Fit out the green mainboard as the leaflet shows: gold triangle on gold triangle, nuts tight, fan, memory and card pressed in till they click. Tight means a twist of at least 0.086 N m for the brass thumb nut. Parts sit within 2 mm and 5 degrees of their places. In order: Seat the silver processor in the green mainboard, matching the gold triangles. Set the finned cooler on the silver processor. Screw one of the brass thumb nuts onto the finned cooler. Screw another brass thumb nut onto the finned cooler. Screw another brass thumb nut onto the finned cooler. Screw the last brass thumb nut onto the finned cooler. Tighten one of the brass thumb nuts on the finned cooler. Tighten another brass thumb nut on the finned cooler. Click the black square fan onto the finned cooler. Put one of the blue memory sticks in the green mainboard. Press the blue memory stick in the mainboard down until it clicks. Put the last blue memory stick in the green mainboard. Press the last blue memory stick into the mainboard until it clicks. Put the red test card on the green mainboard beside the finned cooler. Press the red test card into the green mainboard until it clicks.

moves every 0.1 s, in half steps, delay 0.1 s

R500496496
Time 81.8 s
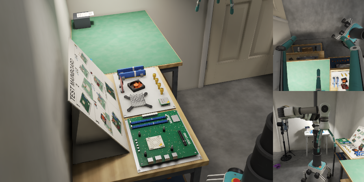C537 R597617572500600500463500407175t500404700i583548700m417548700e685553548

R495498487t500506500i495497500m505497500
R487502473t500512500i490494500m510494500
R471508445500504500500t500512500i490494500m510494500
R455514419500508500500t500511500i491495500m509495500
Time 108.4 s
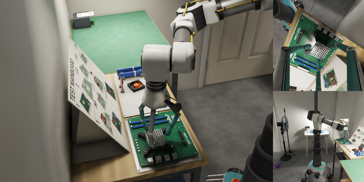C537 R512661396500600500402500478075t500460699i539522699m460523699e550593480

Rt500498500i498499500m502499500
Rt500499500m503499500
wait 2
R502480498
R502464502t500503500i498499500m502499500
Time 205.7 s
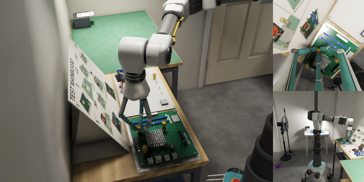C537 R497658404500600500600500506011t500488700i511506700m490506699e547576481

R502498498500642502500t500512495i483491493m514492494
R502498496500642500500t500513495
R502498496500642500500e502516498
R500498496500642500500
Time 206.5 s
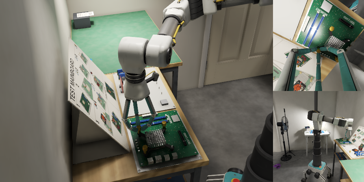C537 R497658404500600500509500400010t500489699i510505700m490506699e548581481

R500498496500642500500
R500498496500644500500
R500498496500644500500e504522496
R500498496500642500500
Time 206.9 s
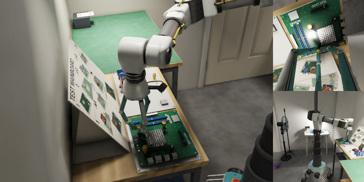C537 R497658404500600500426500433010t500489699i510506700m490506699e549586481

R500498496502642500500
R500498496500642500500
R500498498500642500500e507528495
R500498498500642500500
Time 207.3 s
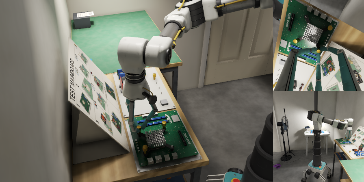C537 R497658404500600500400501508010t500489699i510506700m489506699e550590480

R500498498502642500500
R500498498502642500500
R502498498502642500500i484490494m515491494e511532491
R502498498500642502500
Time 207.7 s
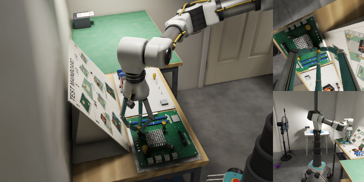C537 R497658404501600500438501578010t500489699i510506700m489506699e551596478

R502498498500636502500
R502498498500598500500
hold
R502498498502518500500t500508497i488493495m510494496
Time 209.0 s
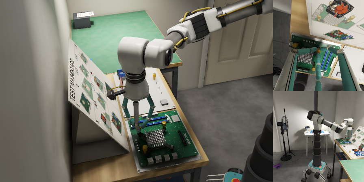C537 R497658404500600500505500600012t500488699i511506700m489506699e553601476

R500498498500378500500t500498500i502501500m498501500
R500498498500364500500t500497500i502501500m498502500
R500498498500360500500t500497500i503502500m497502500e489462511
R502498498500360500500i503502499m498501500
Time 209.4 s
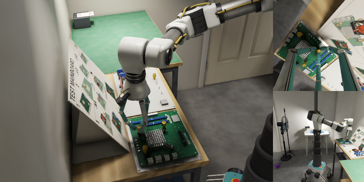C537 R497658404500600500448500585018t500485699i513507700m487508699e551596478

R502498498500360500500t500498500
R502498498500360500500
R500498498500360500500
R500498498500360500500e491468505
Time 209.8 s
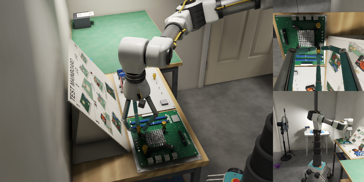C537 R497658404500600500401500511023t500482699i516509699m485509699e549589480

R502500498500360498500
R502498498500360500500
R502498498500360500500
R500498498500360500500
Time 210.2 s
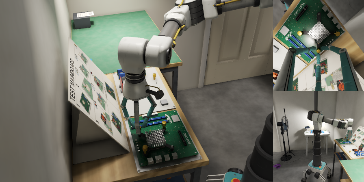C537 R497658404500600500423500436024t500482699i516509699m485509699e548585481

R502498498502360500500e494474497
R502498496502360500500
R500496496500360500500
R502500498500358500500
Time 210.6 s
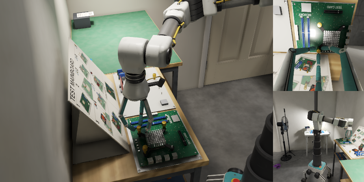C537 R497658404500600500494500400024t500482699i516509699m485509699e548581481

R500498498500360500500
R502498498500360500500e496480500
R502498498500360500500
R502498498500360500500
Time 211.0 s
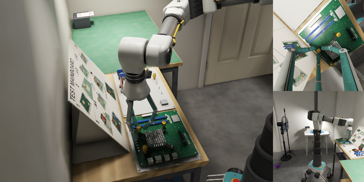C537 R497658404500600500560500420023t500482699i516509699m485509699e547579481

R500498498500360500500
R500498498500360500500
R502500498500358500500e498484500
R502498498500358500500
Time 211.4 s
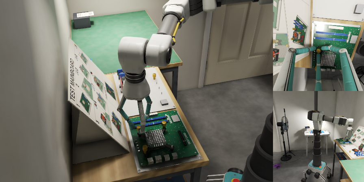C537 R497658404500600500599500488023t500482699i516509699m485509699e547577481

R502498498500360500500
R500498498500366500500t500502500i498499500m502499500
R500498498500400500500t500504500i496498500m504498500
R502498498500438500500t500504500i496498500m504498500
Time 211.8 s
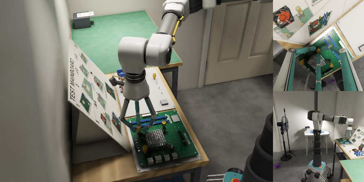C537 R497658404500600500571500570021t500483699i515509699m486508699e547574481

R502498498500472502500t500504500i496498500m504498500
Rt500504500i496498500m504498500
Rt500505500i496498500m501500500
Rt500502499i496498498m504498498
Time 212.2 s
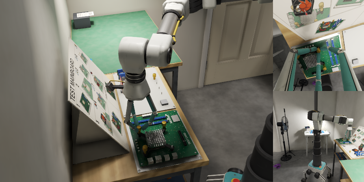C537 R497658404500600500557500582013t500487700i512507700m489506700e547574482

Rt500507497i490494496m511494496
Rt500511495i485491493m516490493
R500498498500524500500m516491493
R500498498500568500500t500511496e498500496
R500498498500610500500i485492494
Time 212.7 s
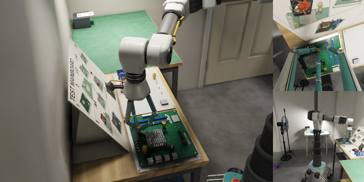C537 R497658404500600500562500579010t500489699i510506699m490506699e547574482

R500498498500632500500
R502498498500640500500
R502498498500642500500e500510498
R502498498500642500500
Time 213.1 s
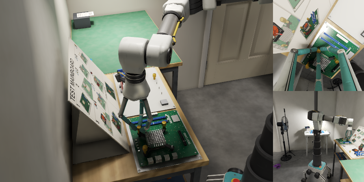C537 R497658404500600500600500506010t500489699i510506699m490506699e547576482

R502498496500642500500
R502498496500642500500
R502498498500642500500
R502498498500642500500e502514498
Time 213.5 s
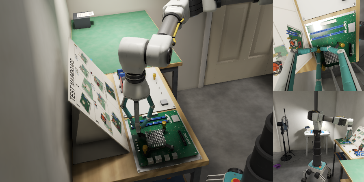C537 R497658404500600500579500439010t500489699i511506699m490506699e547578482

R502498498500642500500
R502498496500642500500
R502498496500642500500
R502498496500642500500e502518496
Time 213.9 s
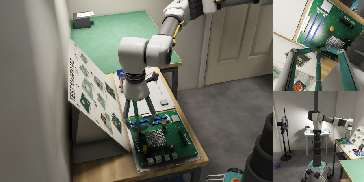C537 R497658404500600500510500400010t500488699i510506699m490506699e548580481

R502498496500642500500
R502498496500642500500
R502498496500642500500
R500498496500642500500e505522494
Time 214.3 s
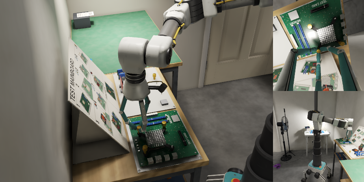C537 R497658404500600500427500432010t500488699i510506699m490506699e548585481

R500498496500642500500
R500498496500642500500
R502498496500644500500
R502498498500644500500e507528495
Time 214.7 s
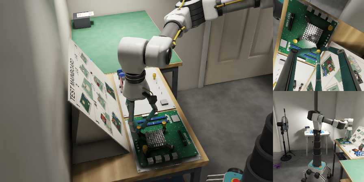C537 R497658404500600500400500497010t500488699i510506699m490506699e549588480

R500498496500642500500
R500498496500642500500
R500498496502642500500e509528491
R502498498502642500500
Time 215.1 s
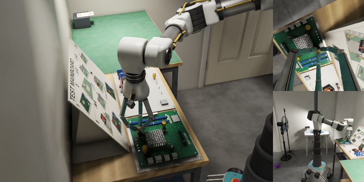C537 R497659404500600499430501571010t500489699i510506699m490506699e550593479

R500498498502642500500
R502498498500618502500
R502498498500574502500
hold
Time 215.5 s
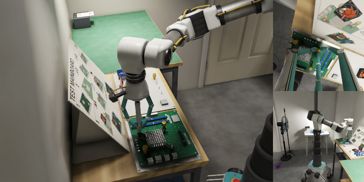C537 R497659404500600500498500600010t500489699i510506699m490506699e552599477

R500498498500510500500
hold
hold
R500498498502496500500t500508498i488494496m511493496
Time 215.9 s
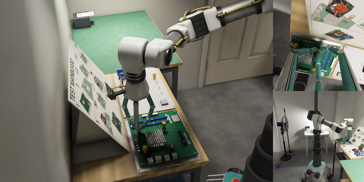C537 R497659404500600499507501600010t500489699i510506699m490506699e553600477

R500498496502486500500t500503500i496498499m504497499
R502498496502450500500t500499500i501500500m500501500
R502498498500408500500i501500500m499501500e491470513
R502498498500378500500t500498499i502500499m499501499
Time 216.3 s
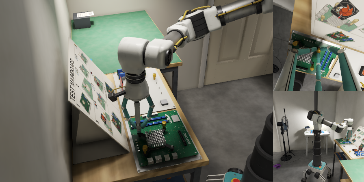C537 R497658404500600500491500600013t500487699i511507700m488506700e552599477

R500498498500364500500t500497500i502500500m499501500
R500498498500362500500t500497500i503501500m498502500
R500498498500360498500i502501500
R502498498500360498500i502501500m498501500e491466509
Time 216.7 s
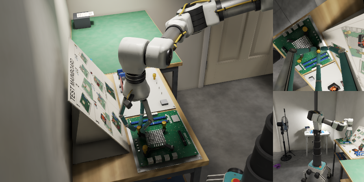C537 R497658404500600500424500566019t500484699i514508699m486508699e550594479

R502498498500360500500t500499500i501501500
R502498498500360500500t500498501
R502498498500360500500m499500500
R500498498500360500500e494474501
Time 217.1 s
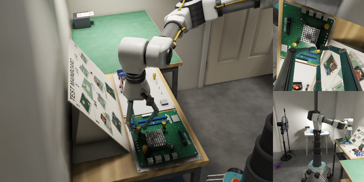C537 R497658404500600500402500481023t500482700i515509699m485509699e549587481

R500498498500360500500
R502498498500360500500
R502498498500360500500i501500500e494474501
R502500498502360500500
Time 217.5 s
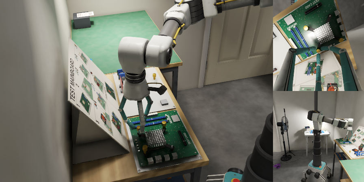C537 R497658404500600500438500422023t500482700i515509699m484509699e548584481

R500498498502360500500
R502498496502358500500
R502498496500358498500
R502498498500360498500e496482498
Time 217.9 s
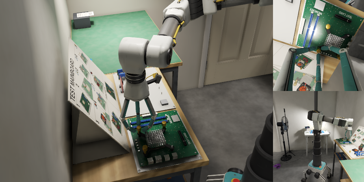C537 R497658404500600500525500403023t500482700i516509699m484509699e547580481

R500498498500360500500
R500498498500360500500
R502498498500360500500
R502498498500360500500e496482498
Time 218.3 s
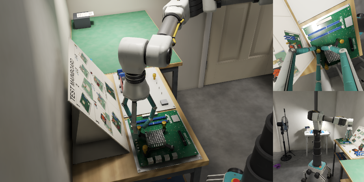C537 R497658404500600500587500451023t500482700i516509699m484509699e547577481

R502498498500360500500
R502498498500360500500
R502498498500360500500
R500498498500360500500
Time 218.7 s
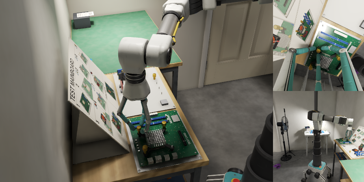C537 R497658404500600500598500519023t500482700i516509699m484509699e547575481

R500498498500366500500t500503500i498499500m502499500e498488498
R500498498500398500500t500505500i496498500m504498500
R502498498500436500500t500506500m504498500
Rt500505500i496498500m504498500
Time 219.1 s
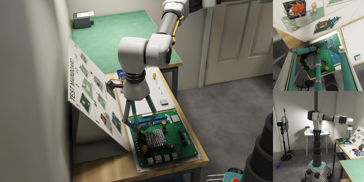C537 R497658404500600500560500580015t500487700i513507699m487507699e546573481

Rt500506500i496498500m504498500
Rt500501499i500501500m501500500
Rt500506498i495497498m506497498
Rt500510496i489493495m512493495
Rt500514495i484491494m516491493
R500498498500524500500
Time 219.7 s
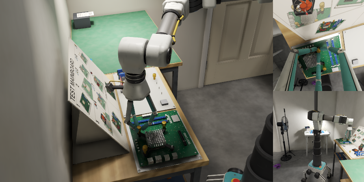C537 R497658404500600500556500583011t500489700i511506699m490506699e547573481

R500498498500568500500
R502498498500608502500i486492494
R502498498500632502500e500508500
R502498498500640500500
